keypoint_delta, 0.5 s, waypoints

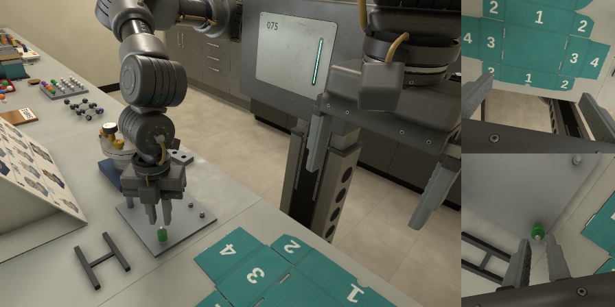R -134 435 433, 0 100 0, 100 0 -5, 20. L 147 193 248, 0 100 0, -65 0 76, 110. Base. Camera 517, 1 53 85, 100 -3 0

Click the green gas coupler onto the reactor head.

R500527501 L500500500 B500500500
